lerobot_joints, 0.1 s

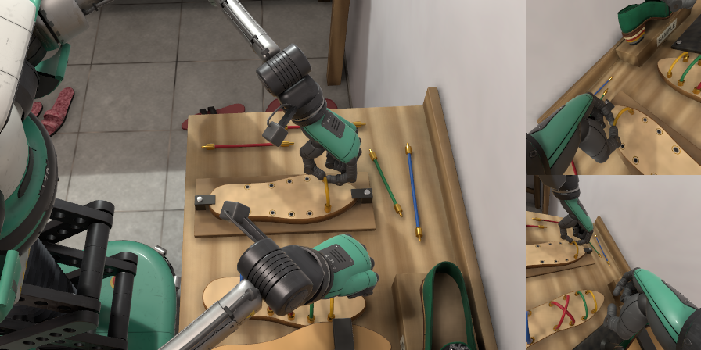R joints 138 55 -113 98 108 -57 3, 578 -188 1014, 0 -1 -100, 80 60 -1, 8, tips 17 31 106, 18 63 107, 6 44 74, -10 40 66, -21 39 59. L joints 112 34 -94 94 80 -64 49, 588 31 925, -14 -10 -99, -95 30 10, 0, tips 17 -37 107, 19 -52 108, 7 -44 66, -10 -42 59, -22 -41 54. Torso joints 170. Base. Camera 511 -521 1813, -3 54 -84, 100 0 -3
{"right_j1.pos": 137.9, "right_j2.pos": 55.5, "right_j3.pos": -113.3, "right_j4.pos": 98.1, "right_j5.pos": 108.0, "right_j6.pos": -57.1, "right_j7.pos": 2.7, "right_grip.pos": 8, "right_thumb_x.pos": 17.4, "right_thumb_y.pos": 30.9, "right_thumb_z.pos": 106.5, "right_index_x.pos": 17.7, "right_index_y.pos": 63.4, "right_index_z.pos": 107.5, "right_middle_x.pos": 6.5, "right_middle_y.pos": 44.0, "right_middle_z.pos": 74.1, "right_ring_x.pos": -10.2, "right_ring_y.pos": 40.2, "right_ring_z.pos": 66.5, "right_little_x.pos": -21.3, "right_little_y.pos": 39.5, "right_little_z.pos": 59.2, "left_j1.pos": 111.9, "left_j2.pos": 34.5, "left_j3.pos": -93.9, "left_j4.pos": 94.1, "left_j5.pos": 80.2, "left_j6.pos": -63.6, "left_j7.pos": 48.9, "left_grip.pos": 0, "left_thumb_x.pos": 17.2, "left_thumb_y.pos": -37.0, "left_thumb_z.pos": 106.6, "left_index_x.pos": 19.0, "left_index_y.pos": -51.9, "left_index_z.pos": 108.2, "left_middle_x.pos": 6.8, "left_middle_y.pos": -43.8, "left_middle_z.pos": 66.1, "left_ring_x.pos": -9.6, "left_ring_y.pos": -41.6, "left_ring_z.pos": 59.2, "left_little_x.pos": -21.6, "left_little_y.pos": -41.0, "left_little_z.pos": 53.6, "t1.pos": 169.9, "forward.pos": 0.0, "left.pos": 0.0, "turn_left.pos": 0.0}

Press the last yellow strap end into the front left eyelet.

{"right_j1.pos": 137.8, "right_j2.pos": 55.4, "right_j3.pos": -113.3, "right_j4.pos": 98.0, "right_j5.pos": 107.9, "right_j6.pos": -57.1, "right_j7.pos": 2.7, "right_grip.pos": 8, "right_thumb_x.pos": 17.6, "right_thumb_y.pos": 30.3, "right_thumb_z.pos": 106.3, "right_index_x.pos": 17.6, "right_index_y.pos": 63.8, "right_index_z.pos": 108.3, "right_middle_x.pos": 6.5, "right_middle_y.pos": 44.0, "right_middle_z.pos": 74.2, "right_ring_x.pos": -10.3, "right_ring_y.pos": 40.2, "right_ring_z.pos": 66.4, "right_little_x.pos": -21.7, "right_little_y.pos": 39.5, "right_little_z.pos": 58.5, "left_j1.pos": 110.3, "left_j2.pos": 38.3, "left_j3.pos": -93.5, "left_j4.pos": 97.0, "left_j5.pos": 79.5, "left_j6.pos": -58.8, "left_j7.pos": 52.7, "left_grip.pos": 0, "left_thumb_x.pos": 17.6, "left_thumb_y.pos": -42.3, "left_thumb_z.pos": 104.1, "left_index_x.pos": 20.1, "left_index_y.pos": -46.3, "left_index_z.pos": 104.7, "left_middle_x.pos": 6.7, "left_middle_y.pos": -43.7, "left_middle_z.pos": 66.5, "left_ring_x.pos": -9.7, "left_ring_y.pos": -41.0, "left_ring_z.pos": 59.6, "left_little_x.pos": -21.0, "left_little_y.pos": -40.2, "left_little_z.pos": 54.3, "t1.pos": 170.2, "forward.pos": 0.0, "left.pos": -0.2, "turn_left.pos": 0.0}
